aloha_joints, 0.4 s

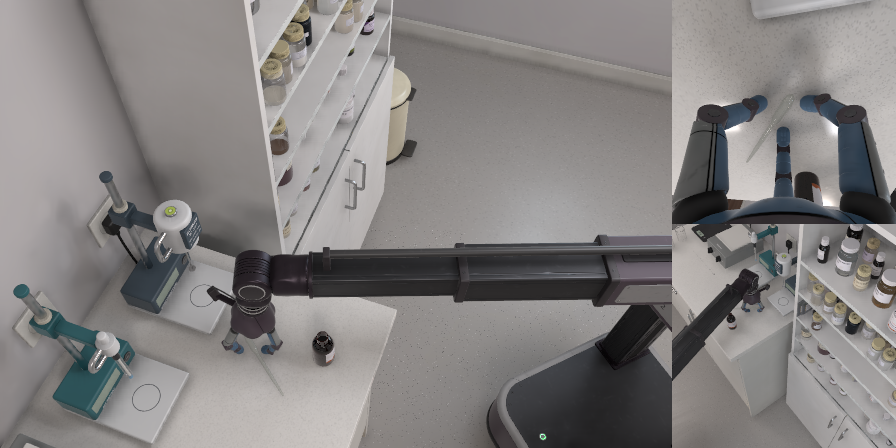R joints 24 227 233 3 -83 147, 904 -366 927, 13 0 -99, -98 -15 -13, 43, tips 0 -30 147, 26 15 147, -25 14 146. Torso joints 690. Camera 966 213 2139, -23 -52 -82, -91 42 -1
[0.420, 0.227, 0.233, 0.054, -1.455, 2.570, 0.30, 0.000, -0.030, 0.147, 0.026, 0.015, 0.147, -0.025, 0.014, 0.146, 0.690]

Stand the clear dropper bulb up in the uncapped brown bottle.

[0.406, 0.242, 0.248, 0.003, -1.568, 2.586, 0.32, 0.000, -0.031, 0.147, 0.026, 0.015, 0.146, -0.026, 0.015, 0.147, 0.691]
